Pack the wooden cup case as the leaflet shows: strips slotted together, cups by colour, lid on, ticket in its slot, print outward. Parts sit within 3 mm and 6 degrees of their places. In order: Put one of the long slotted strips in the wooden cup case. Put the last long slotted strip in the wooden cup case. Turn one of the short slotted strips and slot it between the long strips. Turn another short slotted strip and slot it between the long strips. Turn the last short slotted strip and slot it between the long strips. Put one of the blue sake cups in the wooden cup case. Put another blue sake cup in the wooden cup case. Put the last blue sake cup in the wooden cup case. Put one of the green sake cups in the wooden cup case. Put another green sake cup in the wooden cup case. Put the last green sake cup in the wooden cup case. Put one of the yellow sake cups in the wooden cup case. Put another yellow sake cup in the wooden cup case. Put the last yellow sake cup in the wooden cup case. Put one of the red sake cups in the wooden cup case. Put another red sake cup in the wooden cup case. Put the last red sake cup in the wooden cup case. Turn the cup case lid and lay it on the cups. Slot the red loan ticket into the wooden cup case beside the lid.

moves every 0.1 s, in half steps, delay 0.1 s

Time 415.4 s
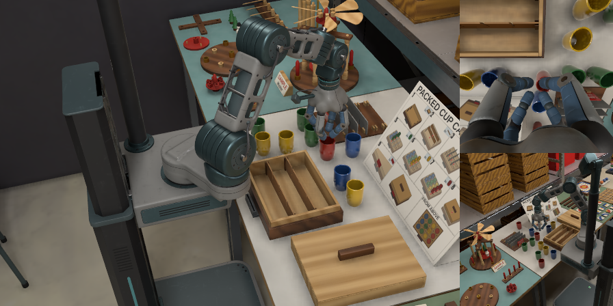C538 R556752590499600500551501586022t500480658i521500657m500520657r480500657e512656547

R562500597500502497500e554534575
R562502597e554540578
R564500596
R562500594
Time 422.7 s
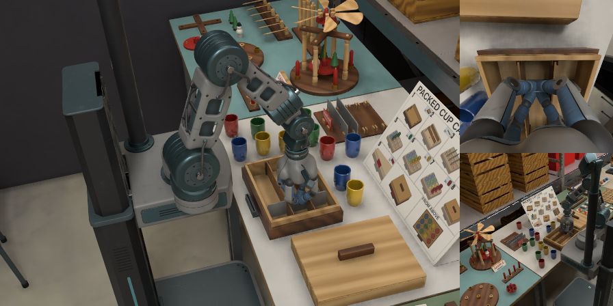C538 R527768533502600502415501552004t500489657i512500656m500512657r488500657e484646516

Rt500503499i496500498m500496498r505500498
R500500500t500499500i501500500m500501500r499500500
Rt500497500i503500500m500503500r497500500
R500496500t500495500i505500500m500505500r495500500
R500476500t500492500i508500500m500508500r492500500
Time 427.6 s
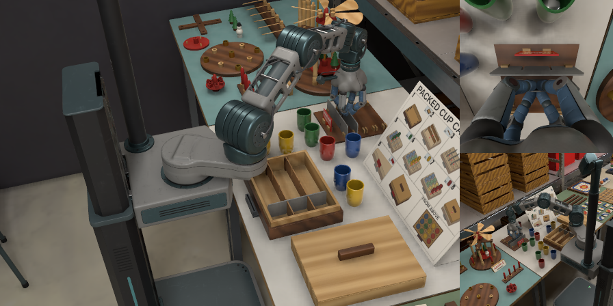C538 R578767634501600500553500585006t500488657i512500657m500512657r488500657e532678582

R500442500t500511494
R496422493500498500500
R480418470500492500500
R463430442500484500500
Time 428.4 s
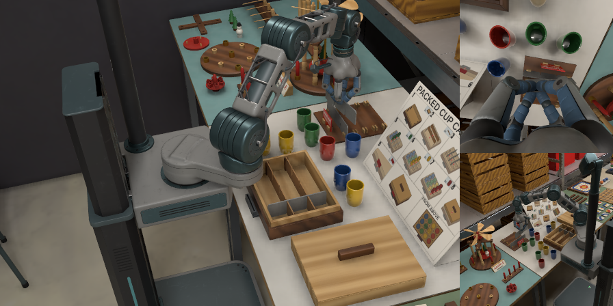C538 R567747617501600500531499595005t500488656i512500656m500512656r488500657e521662564

R459500437498460501500
R461500439498460501500
R461500439498462501500
R461498439498462501500
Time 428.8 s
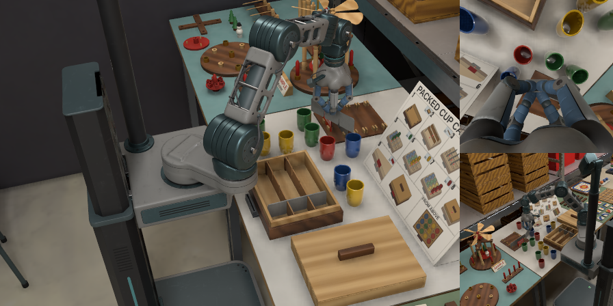C538 R559747604501600500503500600005t500488656i512500656m500512656r488500657e513657553

R459500437498462501500
R461500439500462500500
R461500439500462500500
R461498439498462501500
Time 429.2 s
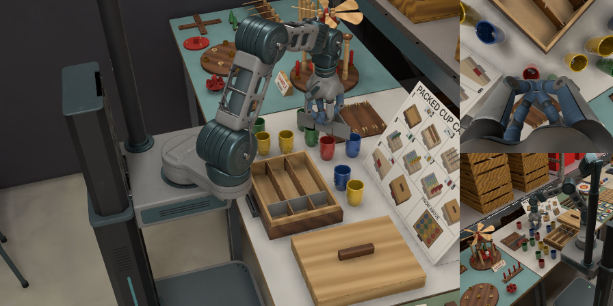C538 R549747589501600500471500596005t500488656i512500656m500512656r488500657e505652543

R461500439498460501500
R461500439500460503500
R461500439498462501500
R461498439498462501500
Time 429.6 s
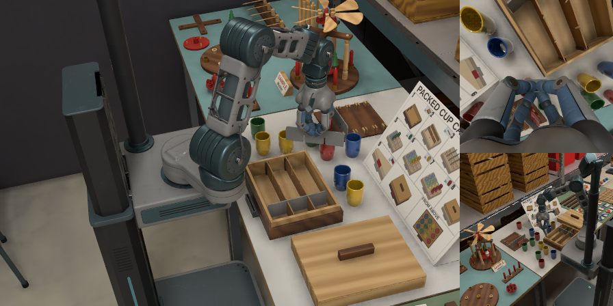C538 R542747578501600500449500586005t500488656i512500656m500512656r488500657e496648533

R461500439498462501500
R459500437498462501500
R459500437500462500500
R458500436500462500500
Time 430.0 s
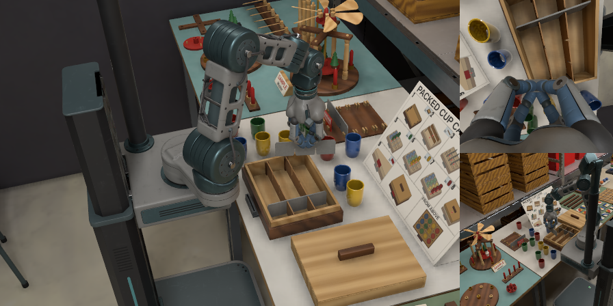C538 R533747564501600500425500566005t500488656i512500656m500512656r488500657e487644524

R453506427498464501500
R451514421498470501500
R458526436498482501500
R472534458
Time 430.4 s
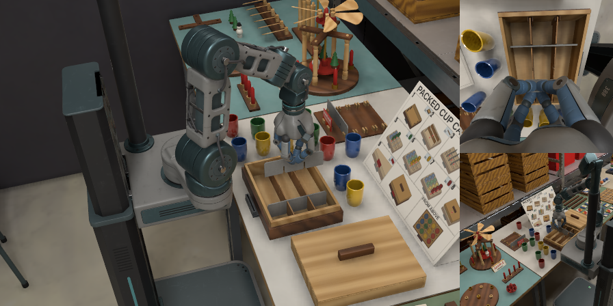C538 R524750550501600500414500551005t500488656i512500656m500512656r488500657e477643516

R487526479
hold
R499500498500500500500
hold
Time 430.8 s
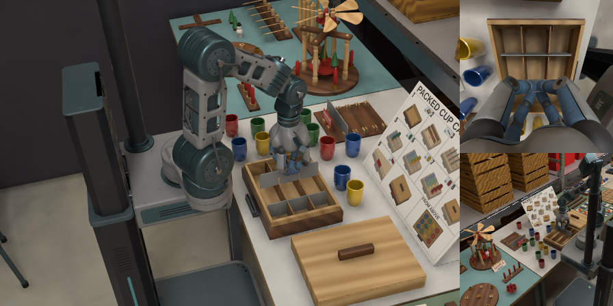C538 R522753548500600500414500551005t500488656i512500656m500512656r488500657e476643515

hold
R503506503501500502500
R504516505503502500500
R503530503
R500540500
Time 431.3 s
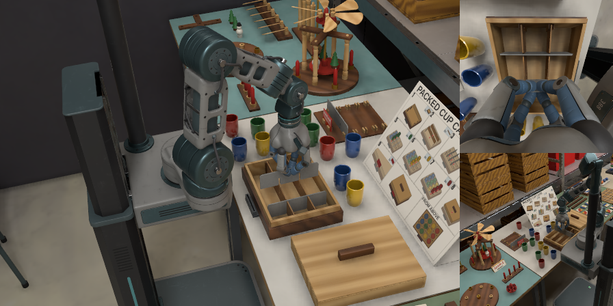C538 R523755548500600501414500551005t500488656i512500656m500512656r488500657e479643517

R500546500e524512522
R500546500
R500542500
R500534500
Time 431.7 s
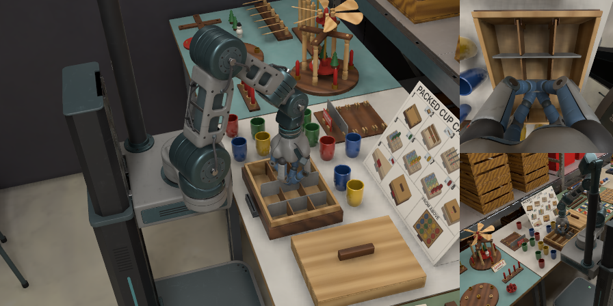C538 R523766548500600501414499552005t500488656i512500656m500512656r488500657e485646521

R500520500
hold
Rt500509495r517500490
hold
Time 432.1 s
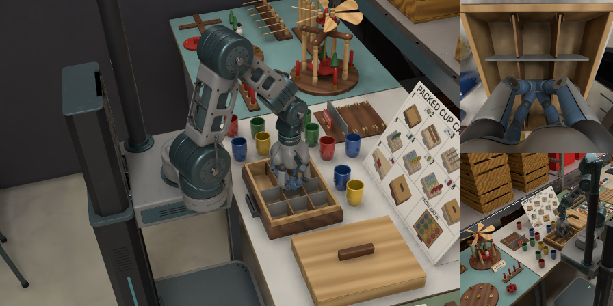C538 R523768548500600501414499552005t500488656i512500656m500512656r488500657e486646522

hold
Rt500505498i492500496m500492496r509500496
R500498500t500501500i500500499m500501500r500500501
Rt500498500i502500500m500502500r498500500
R500496500t500496500i504500500m500504500r496500500
R500476500t500494500i506500500m500506500r493500499
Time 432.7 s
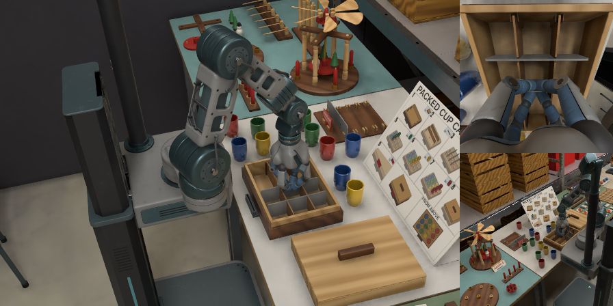C538 R523768548500600501414500552010t500486657i514500657m500515657r486500657e486646522

R502450506t500493500i507500500m500507500r493500499
R514432525501506502500m500504500r495500500
R528428547501516502500i502500501
R536448564498526501500t500500501m500500501r500500501
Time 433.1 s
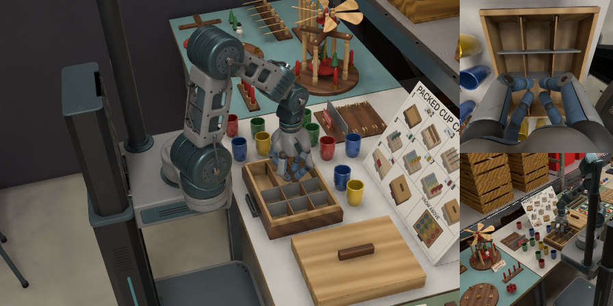C538 R525755553500600502417499556022t500479657i521500657m500520657r479500657e481644519

R539474570498534501500
R539492570498538501500
R538496565500540500500
R535498562500540500500
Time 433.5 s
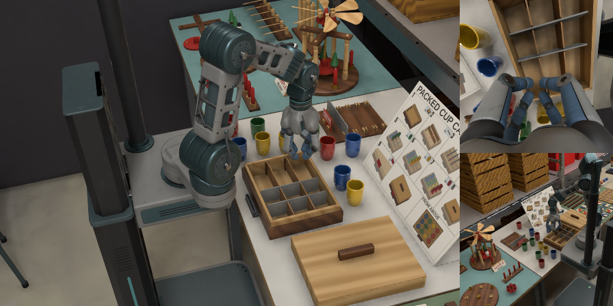C538 R533752567500600501434499575022t500480658i520500658m500520658r480500658e490645527

R535500562500538500500
R536502564500538500500e536522542
R536500564500538500500
R534500561502540499500
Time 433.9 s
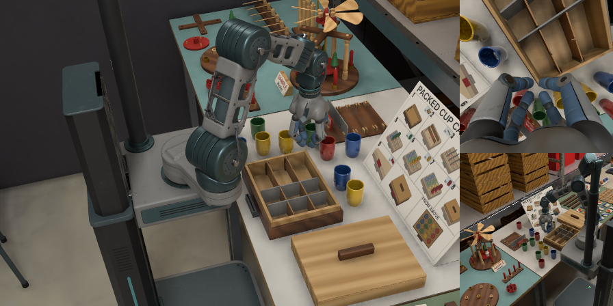C538 R541752580499600500458500591022t500480658i520500658m500520658r480500658e498650536

R535500562502540499500
R535500562500538500500
R535500562500538500500
R535500562500538500500
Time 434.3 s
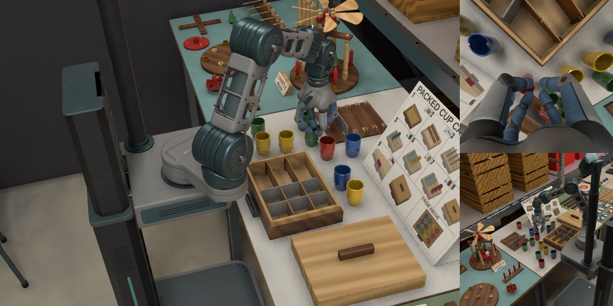C538 R548752593499600500485500599022t500480658i520500658m500520658r480500658e506653545

R535500562500538500500
R535500562500538497500
R535502562500540497500
R533500564500540500500
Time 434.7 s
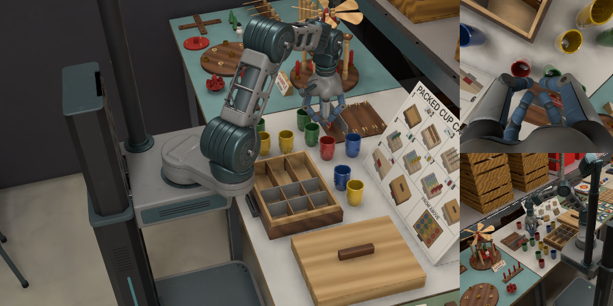C538 R555752606500600500513500599022t500480658i520500658m500520658r480500658e513658555

R535500562500538500500
R536502564502538499500
R536504567502538499500e533532554
R541516573500534500500e538542562
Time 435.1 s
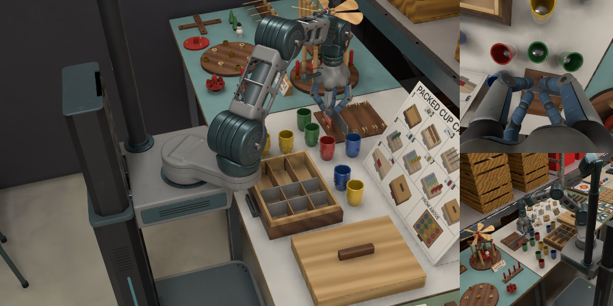C538 R563752620499600500540500591022t500480658i520500658m500520658r480500658e520664566

R544532576499528498500e537554568
R531546558500518497500e528548555
R516550531e516534531
R506532510e507514515
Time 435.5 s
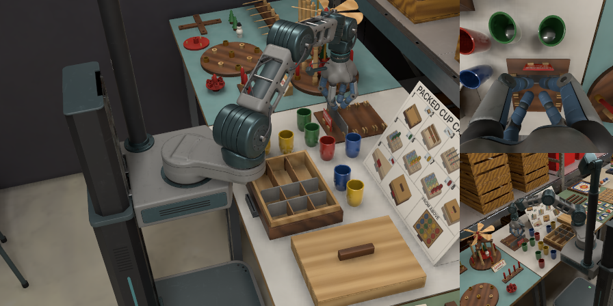C538 R569761632500600499553501585022t500480658i520500658m500520658r480500658e527673578

R503512503
hold
hold
hold
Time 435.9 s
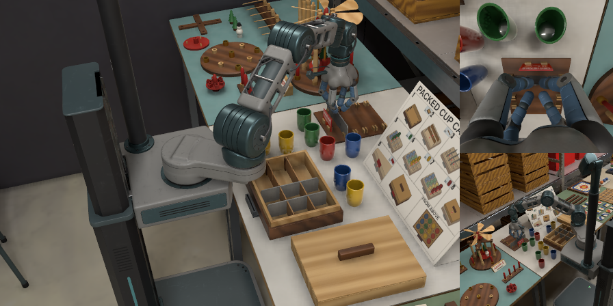C538 R570762632500600500553500585022t500480658i520500658m500520658r480500658e527673578

R502522499501500502500t500506500i495500500m500494500r505500500
R500540497
R500536497t500506500i494500500m500494500r506500500
Rt500506500i494500500m500494500r506500500
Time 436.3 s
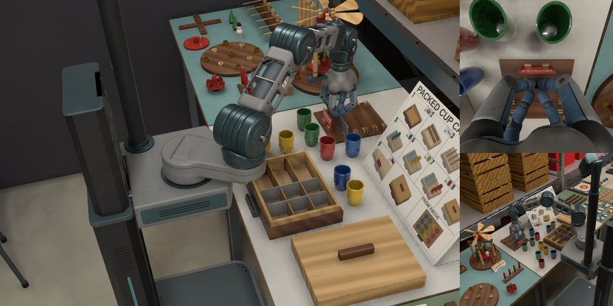C538 R570768632500600500553500585011t500485658i516500658m500515658r484500658e528676579

Rt500506500i494500500m500494500r506500500
Rt500501499i497500499m500499499r501500499
R500502500t500506496i493500496m500492495r508500495
R500500500t500510493i486500491m500485490r515500491
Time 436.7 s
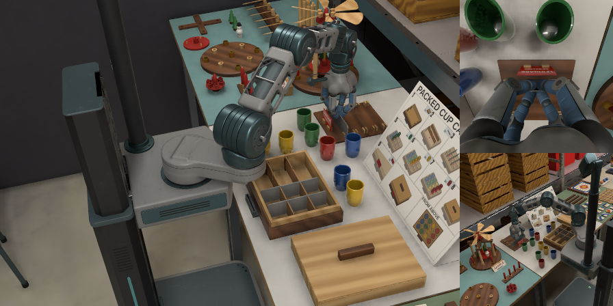C538 R570768632500600500553500585007t500487658i513500658m500514658r486500658e528676579

R500488500t500513493i482500489m500480488r519500489
R500472500m500481489
R499446498
R496424495m500482490
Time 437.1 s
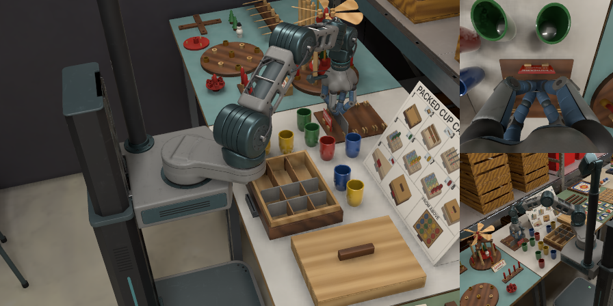C538 R569762632500600500553500585004t500489657i512500657m500512657r488500657e527673578

R481418474500492500500
R467428452498482501500
R459452440498470501500
R460476444500464500500
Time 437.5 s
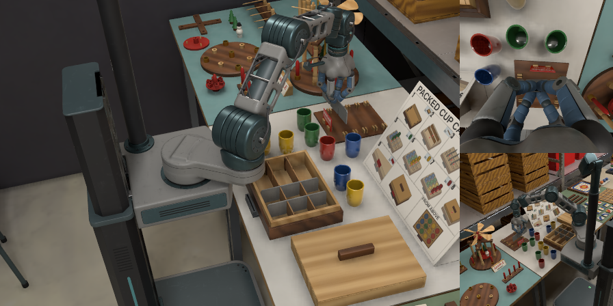C538 R564748624500600500542500591004t500489657i512500657m500512657r488500657e521663569

R461492449500462500500
R463496450498462501500
R464500452498462501500e471486457
R464500452498462501500
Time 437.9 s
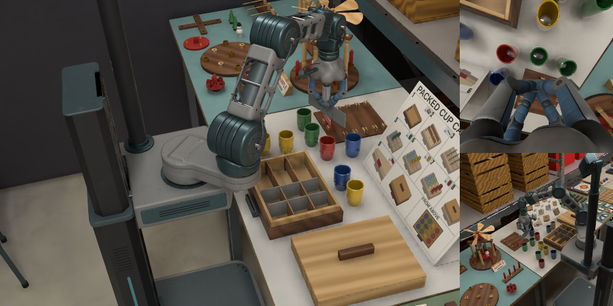C538 R555747612500600500513500599004t500489657i512500657m500512657r488500657e514658559

R464500449500462500500
R465500451500462500500
R465500451500462500500
R463500450498462501500
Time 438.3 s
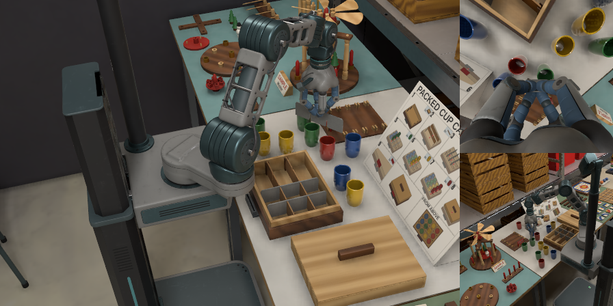C538 R548747603500600501488500599004t500489657i512500657m500512657r488500657e507654550

R463500450498462501500
R464500452498462501500
R465498451500464500500
R465498451500464500500
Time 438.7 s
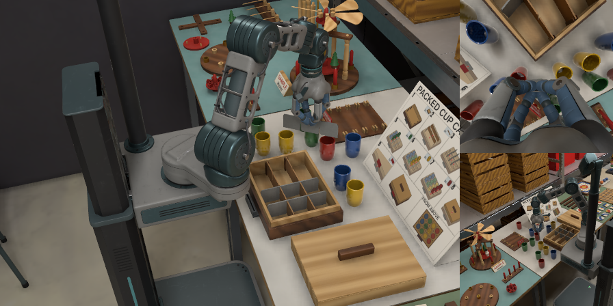C538 R540747591500600500459500591004t500489657i512500657m500512657r488500657e500650542

R464500452500462500500
R464500452498462501500
R464500452498462501500
R465498451498462501500
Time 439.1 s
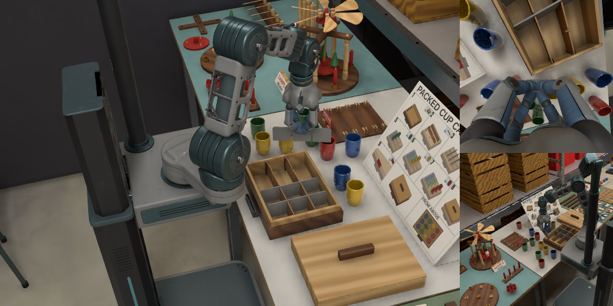C538 R533747582500600500438500578004t500489657i512500657m500512657r488500657e493647533

R463500450500462500500
R463502448500464500500
R456506440500464500500
R452514435498468501500
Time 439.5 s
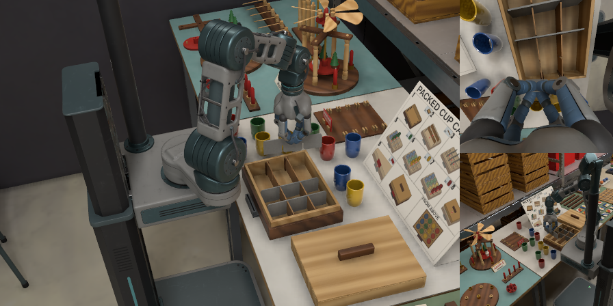C538 R525747571501600500419500559004t500489657i512500657m500512657r488500657e485644524

R459526446498480501500
R473534462
R487524482
R495508494500500500500
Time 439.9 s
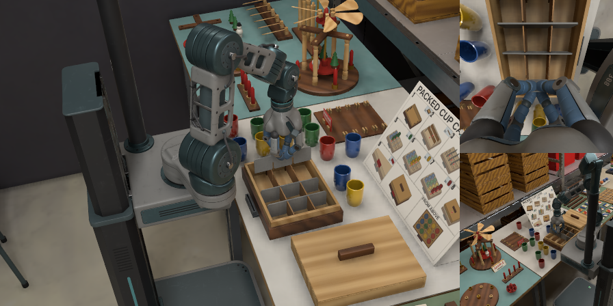C538 R519753562500600500414500551004t500489657i512500657m500512657r488500657e481643521

R499500498
hold
hold
R503508503
R504516502500502503500
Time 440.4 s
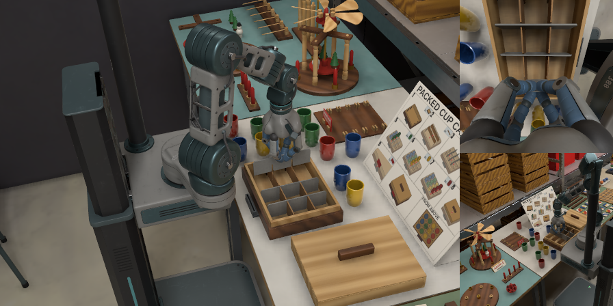C538 R519753562500600500414500551004t500489657i512500657m500512657r488500657e481643521

R504530502
R501540502500502500500e514510522
R498546501
R499544498
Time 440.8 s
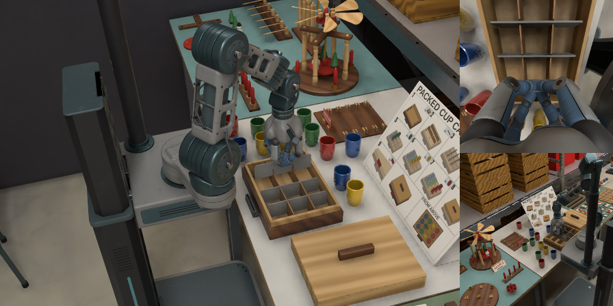C538 R519760563499600500415499552004t500489657i512500657m500512657r488500657e485645526

R502542499
R500534500
R498520501
R500506500
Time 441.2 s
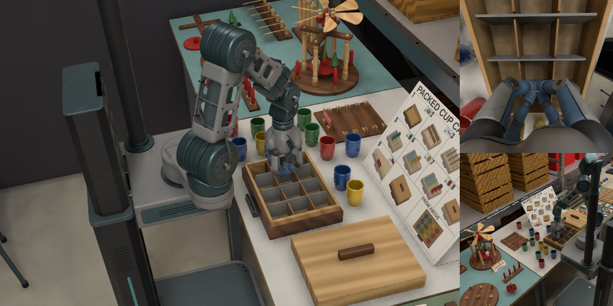C538 R519768563499600500415500552004t500489657i512500657m500512657r488500657e489647529

hold
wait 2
Rt500506497i491500495m499491495r509500495
R500498500t500501500i501500500m500501500r501500500
Rt500498500i502500500m500502500r498500500
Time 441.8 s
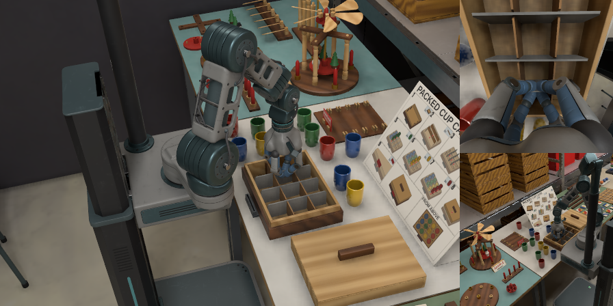C538 R519768563500600500415500552006t500488657i513500657m500513657r487500657e488647529

R500496500t500496500i504500500m500504500r496500500
R500480500t500492500i507500500m500507500r493500500
R500462500t500492500i508500500m500508500r492500500
R500452500i505500500m500505500r495500500
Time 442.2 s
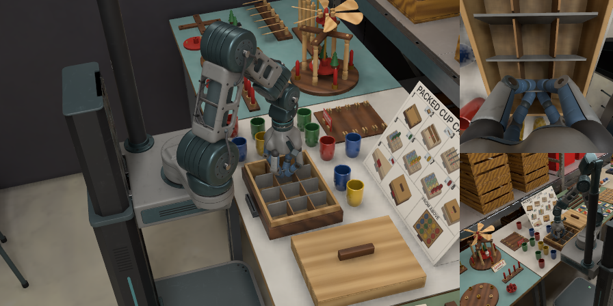C538 R519764563500600500415500552019t500481658i519500657m500519657r481500657e486646527

R500456500t500498500i502500500m500502500r498500500
R501472502
Rt500501500r501500500
hold
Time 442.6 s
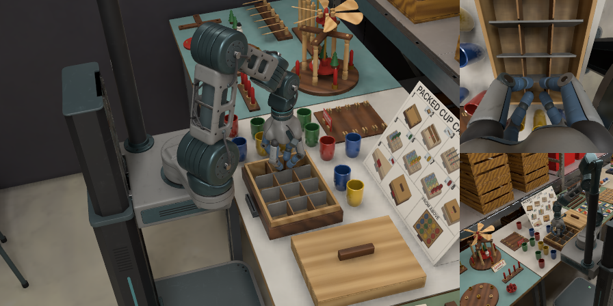C538 R519758563500600500415500552024t500479658i521500657m500521657r479500657e483644523

hold
hold
R514484498t500488500i512500500m500512500r488500500
R534468494t500479500i521500500m500520500r479500500
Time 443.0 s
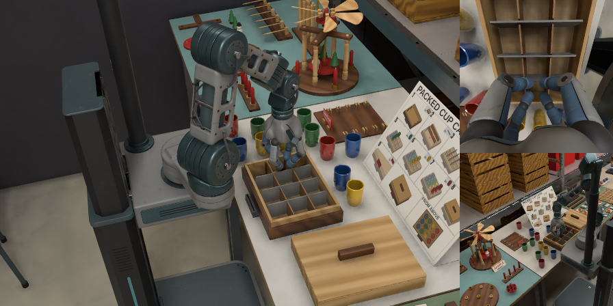C538 R520757563500600500415500552027t500477658i523500657m500523658r478500657e483644523

R565468489i519500500
R592478487m500512500
R608490484
R610498484
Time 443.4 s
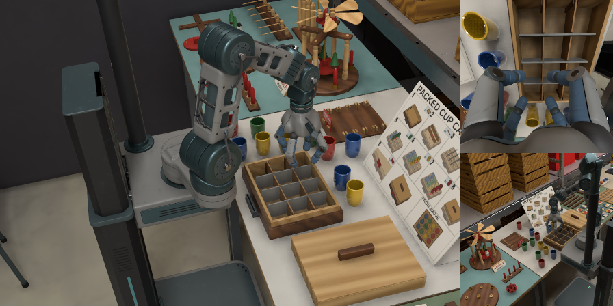C538 R537752560499600500415499552063t500459658i541500657m500541658r459500657e490645524

R609506483
R603512485500500497500e567530516
R580524489e553528513
R550530491e540524510
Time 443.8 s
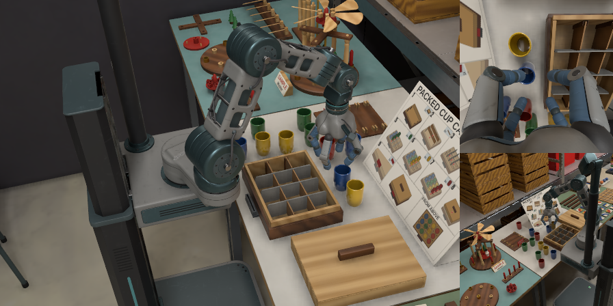C538 R559755556499600500415499552064t500459658i541500657m500542658r459500657e504651528

R524524498
hold
hold
hold
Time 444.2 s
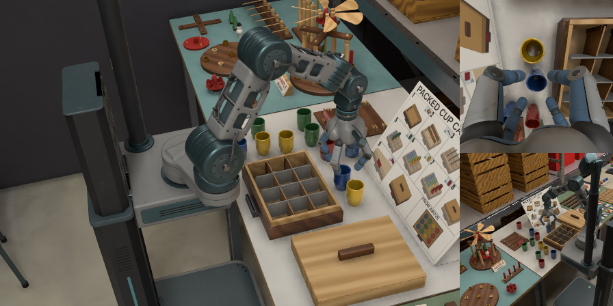C538 R561757556500600500415500552064t500459658i541500657m500542658r459500657e507653529

hold
R500518500t500505500i495500500m500494500r505500500
R500536500
R501542502t500505500r505500500
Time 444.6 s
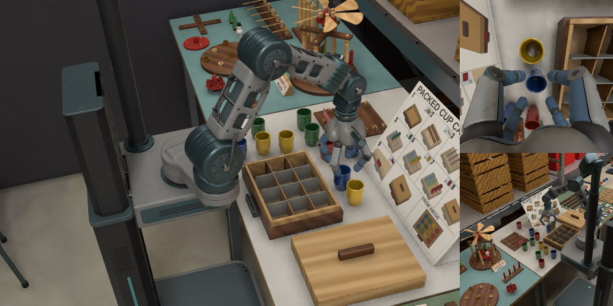C538 R561761556500600500415500552057t500462658i538500657m500538658r462500657e509654530

R501532502t500505500i495500500m500494500r505500500
R500518500t500505500i495500500m500494500r505500500
Rt500505500m500494500r505500500
Rt500505500i495500500m500494500r505500500
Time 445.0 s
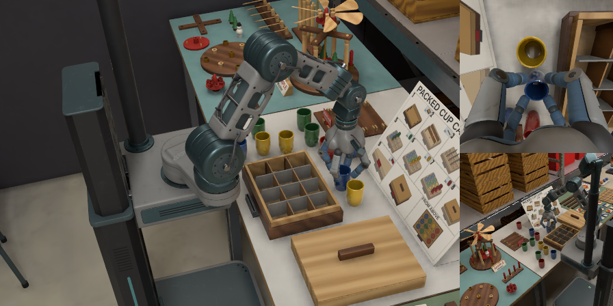C538 R561765557500600500415500552045t500468658i533500657m500532658r467500657e511655531

R500498500t500505500i495500500m500499500r505500500
R500488500t500500499r502500500
R500472500t500503499i497500499m500493498r504500499
R500446500t500506497i492500496m500487495r509500496
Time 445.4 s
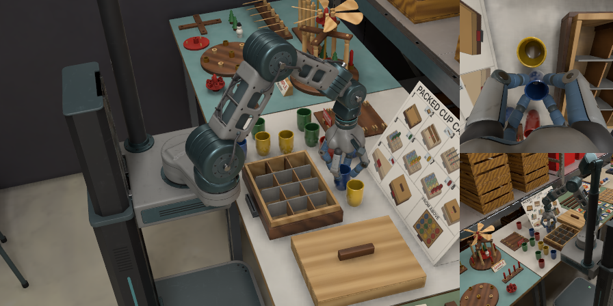C538 R561763557500600500415500552044t500469657i531500658m500531658r469500658e510654530

R496422501t500510496i487500494m500483493r515500494
R474412504t500510496
R448418510i487500495
R420442514t500509497
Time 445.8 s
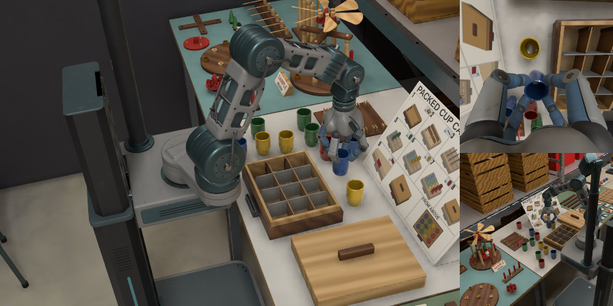C538 R556746557501600500415500552041t500470657i530500657m500530658r470500657e499648526

R400468515
R388488517
R387498518498498501500
R387500518
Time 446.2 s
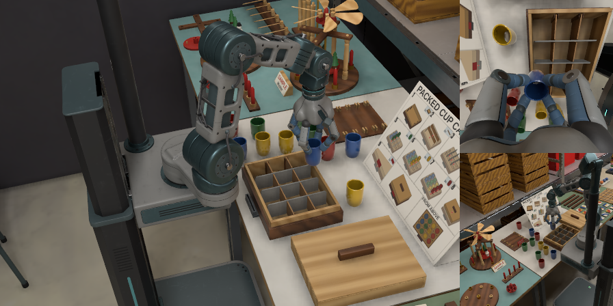C538 R534742561501600500414501552041t500470657i530500657m500530658r470500657e484643521

R387500518e441494471
R387502518
R391504517
R414510516
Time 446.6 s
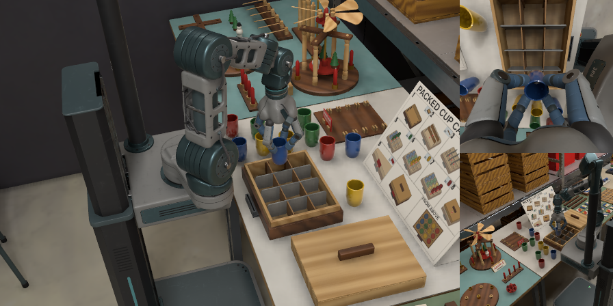C538 R511742564501600499414501552041t500470657i530500657m500530658r470500657e473642514

R437514512
R466510506
hold
R498500501
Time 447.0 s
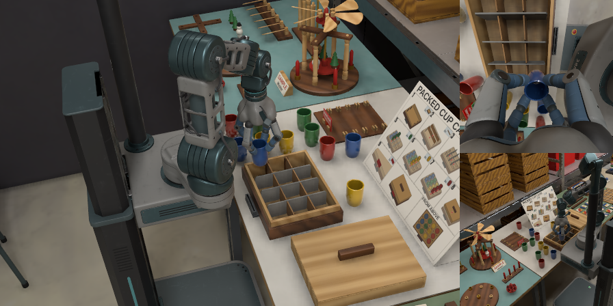C538 R503744566501600500414501551041t500470657i530500657m500530658r470500657e472642512

R500500500501498502500
hold
hold
hold
